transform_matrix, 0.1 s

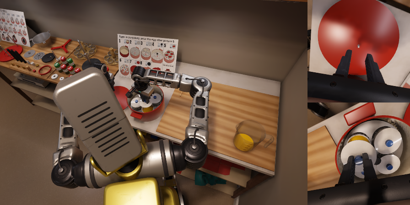R 450 -64 150, 0 0 -100, 64 77 0, 17. L 612 154 88, 0 0 -100, 90 -43 0, 30. Base. Camera -163 -129 964, 59 2 -81, -12 -99 -12
right matrix: -0.766 0.643 -0.003 0.450 0.643 0.766 0.001 -0.064 0.003 -0.001 -1.000 0.150; gripper: 0.017
left matrix: 0.426 0.905 0.003 0.612 0.905 -0.426 -0.001 0.154 0.000 0.003 -1.000 0.088; gripper: 0.030
base: 0.000 0.000 0.000

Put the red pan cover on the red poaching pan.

right matrix: -0.765 0.644 -0.003 0.450 0.644 0.765 0.001 -0.064 0.003 -0.002 -1.000 0.128; gripper: 0.000
left matrix: 0.426 0.904 0.003 0.612 0.904 -0.426 -0.001 0.154 0.000 0.003 -1.000 0.064
